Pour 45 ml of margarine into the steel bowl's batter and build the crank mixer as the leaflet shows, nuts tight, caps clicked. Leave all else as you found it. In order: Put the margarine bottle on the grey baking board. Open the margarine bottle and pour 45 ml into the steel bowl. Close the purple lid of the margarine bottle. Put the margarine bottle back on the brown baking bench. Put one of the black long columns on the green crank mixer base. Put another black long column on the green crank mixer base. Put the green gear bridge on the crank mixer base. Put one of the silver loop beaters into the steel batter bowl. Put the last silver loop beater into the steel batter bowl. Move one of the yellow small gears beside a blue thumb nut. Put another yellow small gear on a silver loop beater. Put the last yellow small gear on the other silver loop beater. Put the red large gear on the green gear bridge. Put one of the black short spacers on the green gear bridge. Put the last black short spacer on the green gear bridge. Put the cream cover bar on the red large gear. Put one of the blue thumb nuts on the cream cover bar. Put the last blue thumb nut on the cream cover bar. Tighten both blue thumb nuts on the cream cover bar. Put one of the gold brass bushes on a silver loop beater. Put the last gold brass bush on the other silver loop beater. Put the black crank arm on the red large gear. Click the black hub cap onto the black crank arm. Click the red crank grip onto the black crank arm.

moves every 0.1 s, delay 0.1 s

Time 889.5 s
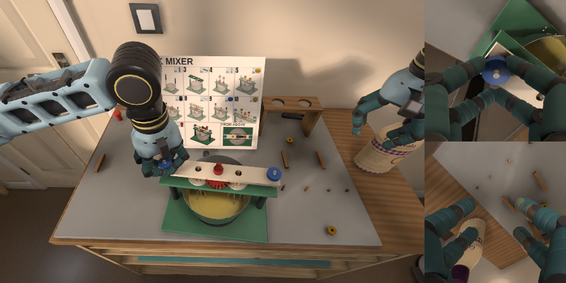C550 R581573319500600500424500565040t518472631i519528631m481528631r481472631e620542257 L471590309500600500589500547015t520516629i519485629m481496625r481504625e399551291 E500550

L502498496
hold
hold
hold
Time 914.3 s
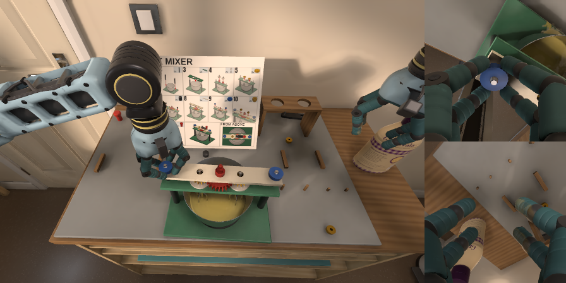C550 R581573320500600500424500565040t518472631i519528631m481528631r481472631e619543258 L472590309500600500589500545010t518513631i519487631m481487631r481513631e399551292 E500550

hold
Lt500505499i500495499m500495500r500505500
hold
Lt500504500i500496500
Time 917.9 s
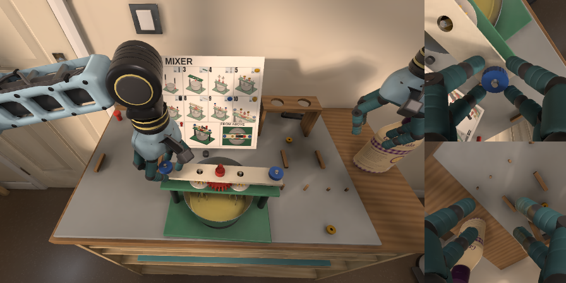C550 R581573320500600500424500565040t518472631i519528631m481528631r481472631e619542258 L472589309499600500431500428020t518518631i519482631m481482631r481518631e398545291 E500550

hold
hold
hold
hold
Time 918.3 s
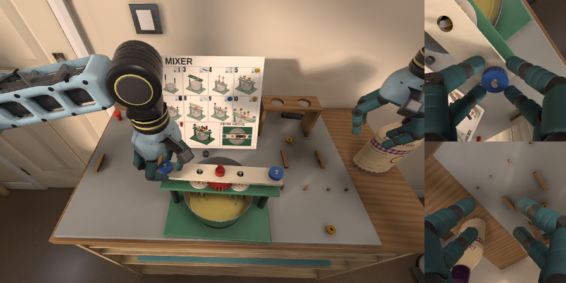C550 R581573320500600500424500565040t518472631i519528631m481528631r481472631e619542258 L472589309499600500431500428020t518518631i519482631m481482631r481518631e398545291 E500550

hold
hold
hold
hold
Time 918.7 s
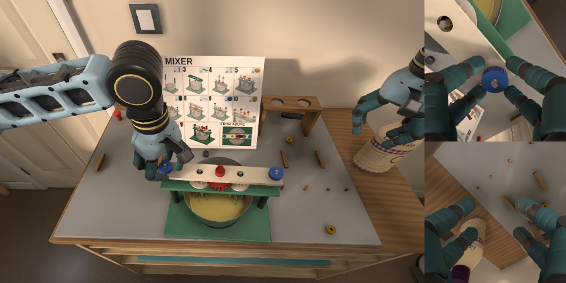C550 R581573320500600500424500565040t518472631i519528631m481528631r481472631e619542258 L472589309499600500431500428020t518518631i519482631m481482631r481518631e398545291 E500550

hold
hold
hold
hold
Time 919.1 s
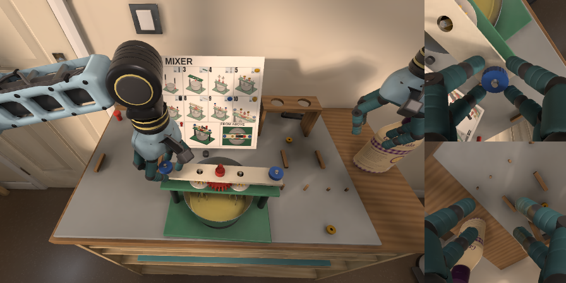C550 R581573320500600500424500565040t518472631i519528631m481528631r481472631e619542258 L472589309499600500431500428020t518518631i519482631m481482631r481518631e398545291 E500550

hold
hold
hold
hold
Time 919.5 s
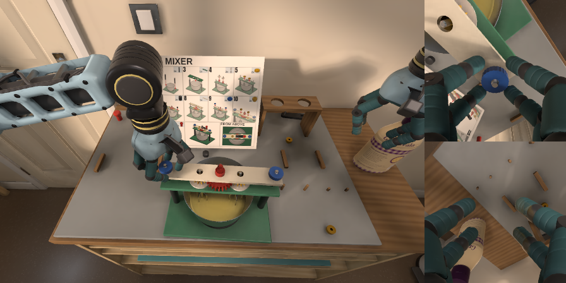C550 R581573320500600500424500565040t518472631i519528631m481528631r481472631e619542258 L472589309499600500431500428020t518518631i519482631m481482631r481518631e398545291 E500550

hold
hold
hold
hold
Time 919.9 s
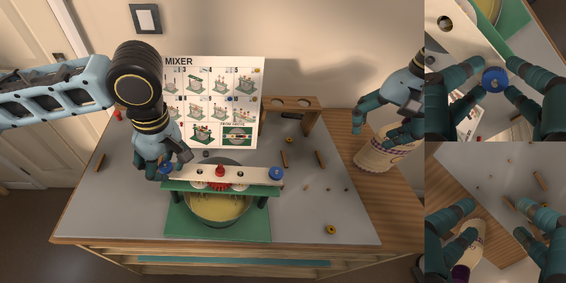C550 R581573320500600500424500565040t518472631i519528631m481528631r481472631e619542258 L472589309499600500431500428020t518518631i519482631m481482631r481518631e398545291 E500550

hold
hold
hold
hold
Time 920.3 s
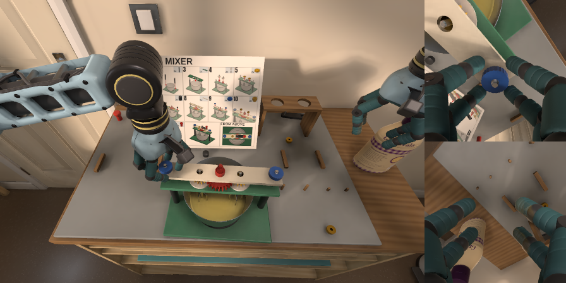C550 R581573320500600500424500565040t518472631i519528631m481528631r481472631e619542258 L472589309499600500431500428020t518518631i519482631m481482631r481518631e398545291 E500550

hold
hold
hold
hold
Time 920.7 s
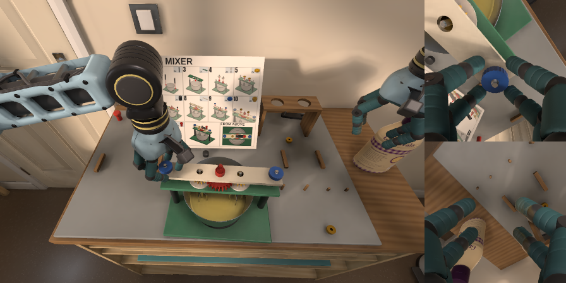C550 R581573320500600500424500565040t518472631i519528631m481528631r481472631e619542258 L472589309499600500431500428020t518518631i519482631m481482631r481518631e398545291 E500550

hold
hold
hold
hold
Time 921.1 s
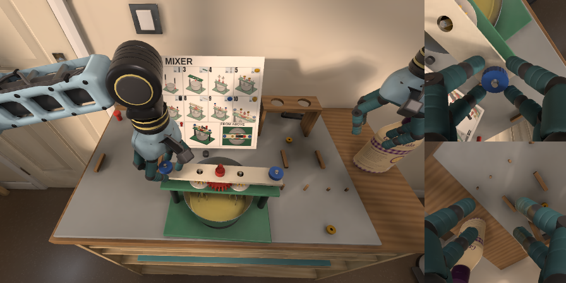C550 R581573320500600500424500565040t518472631i519528631m481528631r481472631e619542258 L472589309499600500431500428020t518518631i519482631m481482631r481518631e398545291 E500550

hold
hold
hold
hold
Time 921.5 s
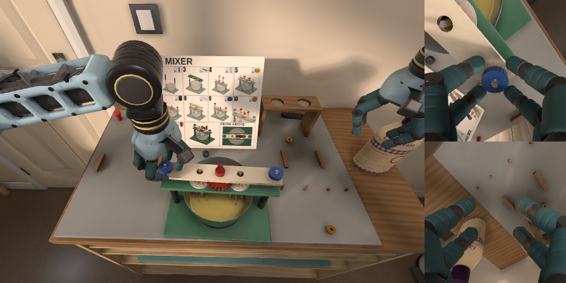C550 R581573320500600500424500565040t518472631i519528631m481528631r481472631e619542258 L472589309499600500431500428020t518518631i519482631m481482631r481518631e398545291 E500550

hold
hold
hold
hold
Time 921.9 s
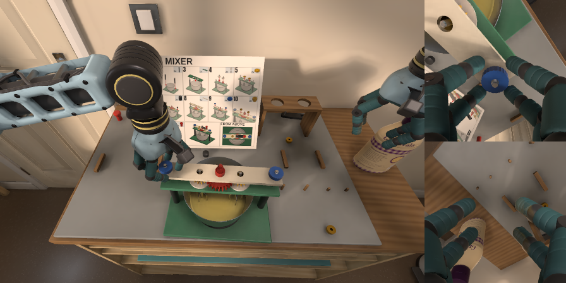C550 R581573320500600500424500565040t518472631i519528631m481528631r481472631e619542258 L472589309499600500431500428020t518518631i519482631m481482631r481518631e398545291 E500550

hold
hold
hold
hold
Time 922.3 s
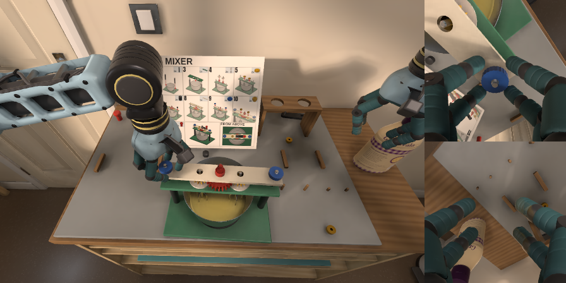C550 R581573320500600500424500565040t518472631i519528631m481528631r481472631e619542258 L472589309499600500431500428020t518518631i519482631m481482631r481518631e398545291 E500550

hold
hold
hold
hold
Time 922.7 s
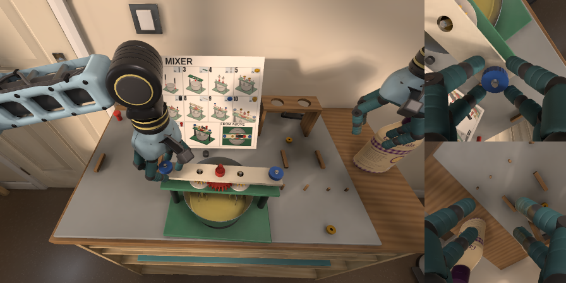C550 R581573320500600500424500565040t518472631i519528631m481528631r481472631e619542258 L472589309499600500431500428020t518518631i519482631m481482631r481518631e398545291 E500550

hold
hold
hold
hold
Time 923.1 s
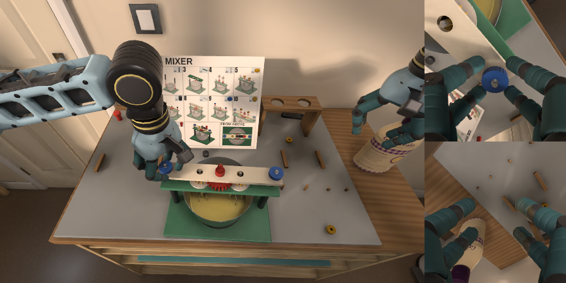C550 R581573320500600500424500565040t518472631i519528631m481528631r481472631e619542258 L472589309499600500431500428020t518518631i519482631m481482631r481518631e398545291 E500550

hold
hold
hold
hold
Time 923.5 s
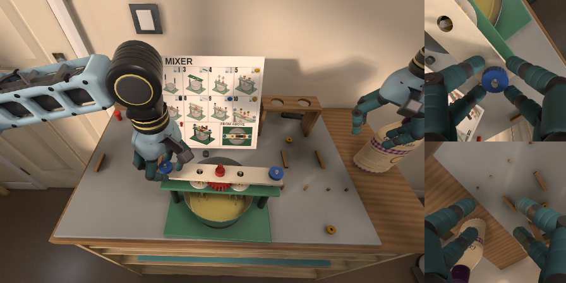C550 R581573320500600500424500565040t518472631i519528631m481528631r481472631e619542258 L472589309499600500431500428020t518518631i519482631m481482631r481518631e398545291 E500550

hold
hold
hold
hold
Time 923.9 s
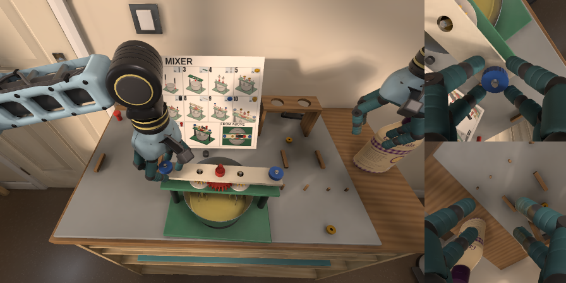C550 R581573320500600500424500565040t518472631i519528631m481528631r481472631e619542258 L472589309499600500431500428020t518518631i519482631m481482631r481518631e398545291 E500550

hold
hold
hold
hold
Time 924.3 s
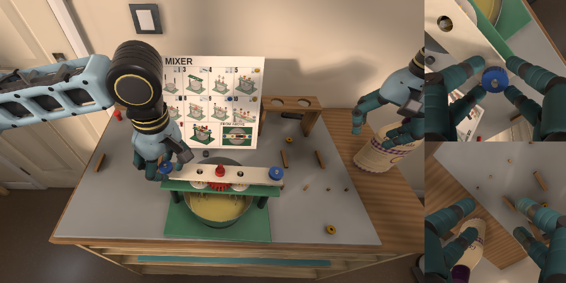C550 R581573320500600500424500565040t518472631i519528631m481528631r481472631e619542258 L472589309499600500431500428020t518518631i519482631m481482631r481518631e398545291 E500550

hold
hold
hold
hold
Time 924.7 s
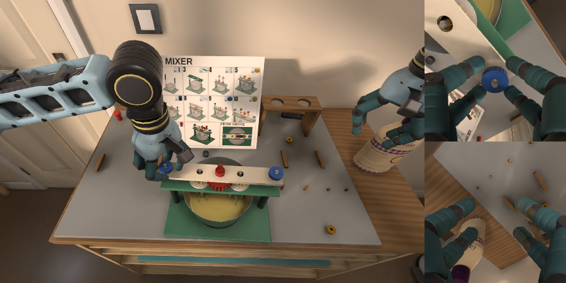C550 R581573320500600500424500565040t518472631i519528631m481528631r481472631e619542258 L472589309499600500431500428020t518518631i519482631m481482631r481518631e398545291 E500550

hold
hold
L498501500t500495500i500505500m500504500r500495500
L498502501
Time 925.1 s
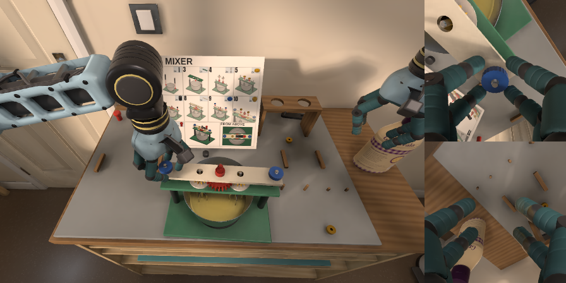C550 R581573320500600500424500565040t518472631i519528631m481528631r481472631e619542258 L472589309499600500431500428018t518517631i519483631m481483631r481517631e398545291 E500550

L498501501t500495500i500506500m500504500
Lt500495500i500506500m500504500r500495500
Lt500495500i500505500m500504500r500495500
L499500499t500495500i500506500m500504500r500499500
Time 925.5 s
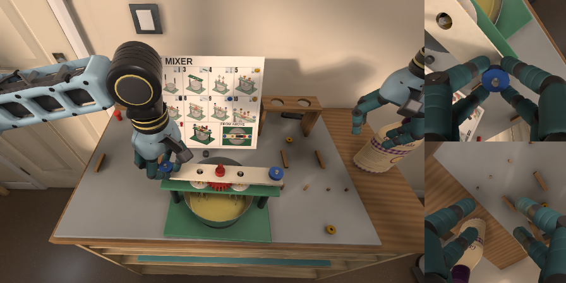C550 R581573320500600500424500565040t518472631i519528631m481528631r481472631e619542258 L471590309499600500431500428007t518511631i519488631m481487631r481513631e398545291 E500550

Lt500495500i500506500m500504501r500501500
Lt500500499i500506499m500504500
Lt500491495i500514493m500513494r500485493
Lt500475484i500535473m500535474r500461473
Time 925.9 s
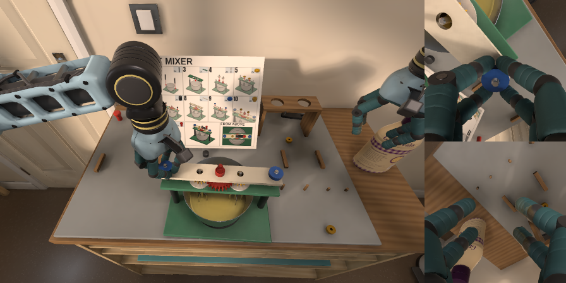C550 R581573320500600500424500565040t518472631i519528631m481528631r481472631e619542258 L471590310499600500431500428000t519509631i519493632m481490632r481513631e398545291 E500550

R499499499 Lt500464470i500545450m500546451r500451450
Lt499463468i500545445m500545448r500456452
Lt498465467i500542444m500544445r500459450
hold
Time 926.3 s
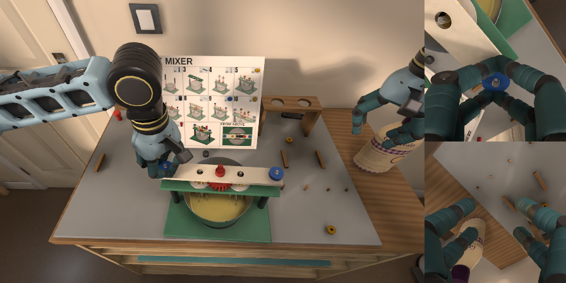C550 R581573320500600500424500565040t518472631i519528631m481528631r481472631e620542257 L471590309499600500431500428000t520504629i519499628m481496629r481501626e398546291 E500550

hold
hold
hold
Lt498465468i500542445
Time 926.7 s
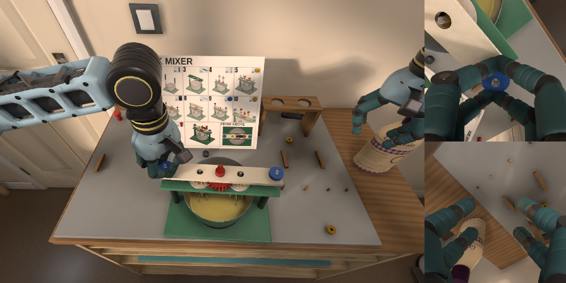C550 R581573320500600500424500565040t518472631i519528631m481528631r481472631e620542257 L471590309500600500431500428000t520504628i519499628m481496629r481501626e398546291 E500550

hold
hold
hold
hold
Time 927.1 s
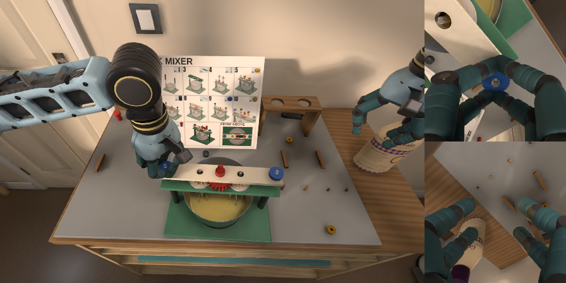C550 R581573320500600500424500565040t518472631i519528631m481528631r481472631e620542257 L471590309500600500431500428000t520505629i519499628m481495629r481501626e398546291 E500550

hold
hold
hold
hold
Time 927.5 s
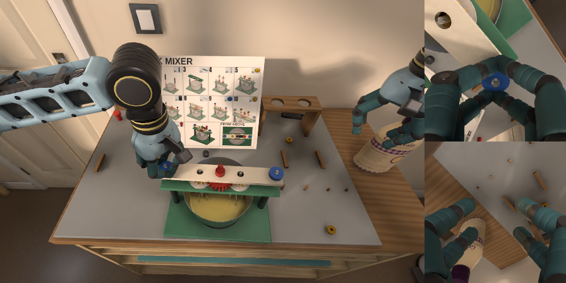C550 R581573320500600500424500565040t518472631i519528631m481528631r481472631e620542257 L471590309500600500431500428000t520504628i519499628m481496629r481501626e398546291 E500550

Lt498467472i500541452m500542452r500461457
Lt498464468i500542445m500544445r500460450
hold
hold
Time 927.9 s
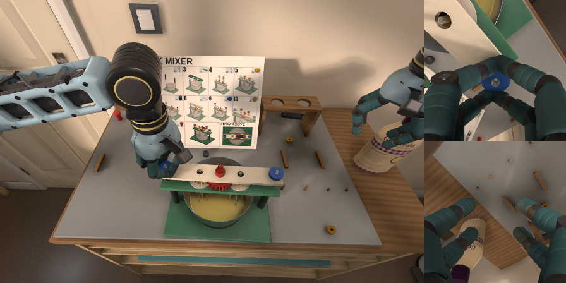C550 R581573320500600500424500565040t518472631i519528631m481528631r481472631e620542258 L471590309500600500431500428000t521505629i519499628m481495629r481501626e398546291 E500550

hold
hold
hold
hold
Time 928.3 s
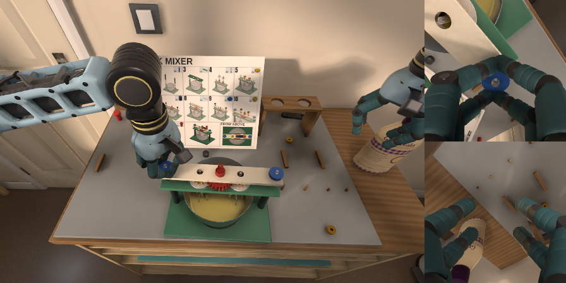C550 R581573320500600500424500565040t518472631i519528631m481528631r481472631e620542258 L471590309500600500431500428000t521505629i519499628m481495629r481501626e398546291 E500550

hold
hold
hold
Lt498466471i500541451m500543451r500461456
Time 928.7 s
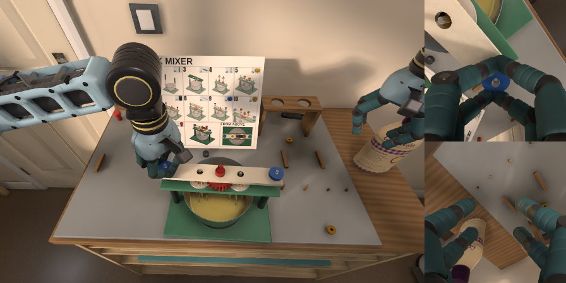C550 R581573320500600500424500565040t518472631i519528631m481528631r481472631e620542257 L471590309500600500431500428000t521505629i519499628m481495629r481501626e398546291 E500550

Lt497464468i500542445m500544445r500460450
hold
hold
Lt498465469i500542447m500544447r500460452
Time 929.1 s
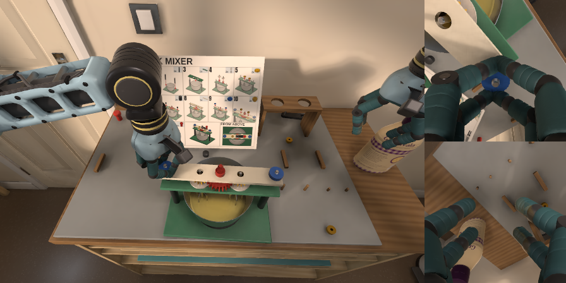C550 R581573320500600500424500565040t518472631i519528631m481528631r481472631e620542257 L471590309500600500431500428000t520505629i519499628m481495629r481501626e398546291 E500550

Lt498466470i500541449m500543449r500460454
Lt498465469i500542447m500544447r500460452
Lt499468474i500539456m500541456r500463461
Lt499472479i500536465m500538464r500467469
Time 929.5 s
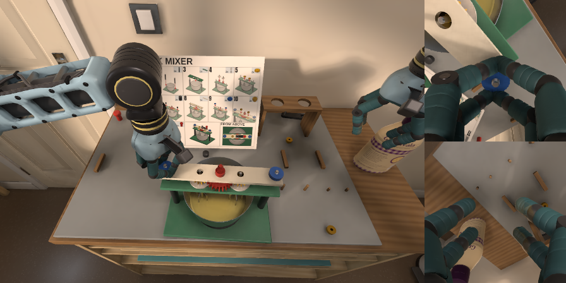C550 R581573320500600500424500565040t518472631i519528631m481528631r481472631e620542257 L471590309500600500431500428000t520505629i519499628m481496629r481501626e398546291 E500550

hold
Lt498469476i500538460m500540459r500464464
Lt498466472i500541452m500542452r500461457
Lt498463467i500542445m500544445r500460450
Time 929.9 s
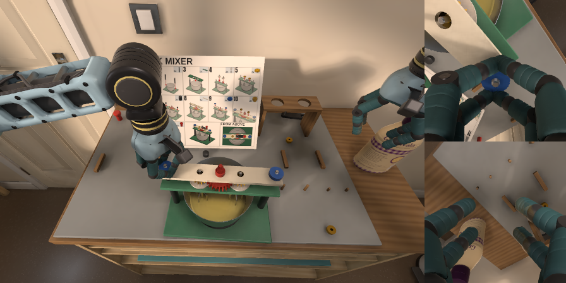C550 R581573320500600500424500565040t518472631i519528631m481528631r481472631e620542258 L471590309500600500431500428000t520505629i519499628m481495629r481501626e398546291 E500550

hold
hold
hold
hold
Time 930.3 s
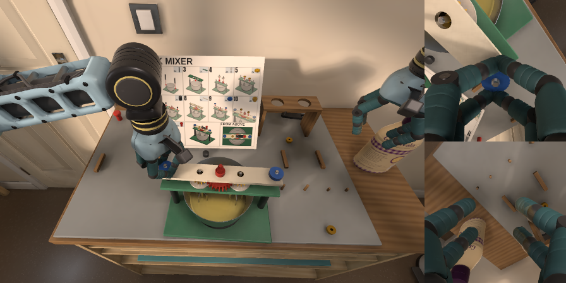C550 R581573320500600500424500565040t518472631i519528631m481528631r481472631e620542258 L471590309500600500431500428000t520506629i519499628m481495629r481501626e398546291 E500550

hold
hold
hold
hold
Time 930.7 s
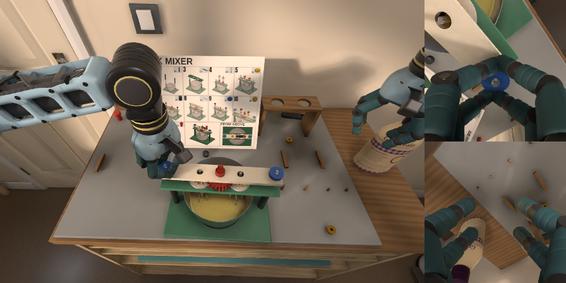C550 R581573320500600500424500565040t518472631i519528631m481528631r481472631e620542258 L471590309500600500431500428000t520506629i519499628m481495629r481501626e398546291 E500550

hold
hold
hold
hold
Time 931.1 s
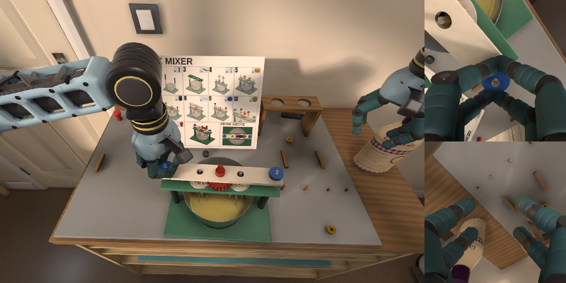C550 R581573320500600500424500565040t518472631i519528631m481528631r481472631e620542257 L471590309500600500431500428000t520506629i519500628m481495629r481501626e398546291 E500550

Lt498465471i500541452m500543451r500461456
Lt498469476i500538461m500540460r500465465
Lt498471480i500535467m500537466r500468471
Lt498468475i500538460m500540459r500464464
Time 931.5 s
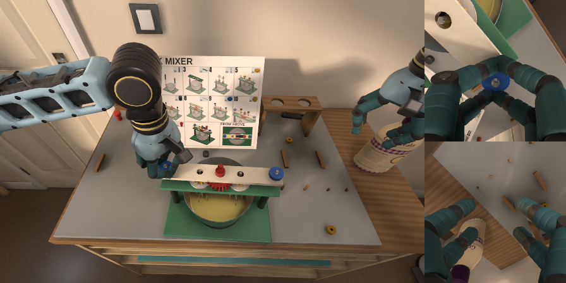C550 R581573320500600500424500565040t518472631i519528631m481528631r481472631e620542258 L471590309500600500431500428000t520505629i519500628m481496629r481501626e398546291 E500550

Li500539458m500541457r500463462
Lt498472480i500535467m500537467r500467471
Lt498469476i500538460m500540459r500464464
Lt498472480i500535466m500537466r500467470
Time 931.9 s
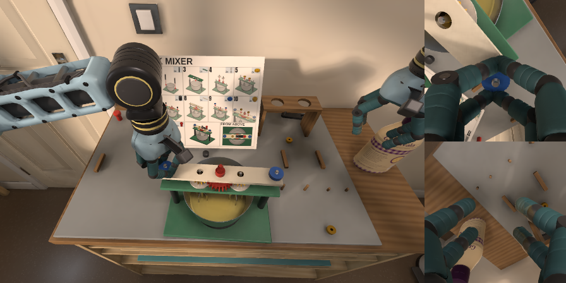C550 R581573320500600500424500565040t518472631i519528631m481528631r481472631e620542258 L471590309500600500431500428000t520505629i519500628m481495629r481501627e398546291 E500550

Li500535467r500467471
Lt499471479i500536465m500538465r500466469
L499498499500504500500t499472480i500535467m500537467r500467471
L499498499500511500500
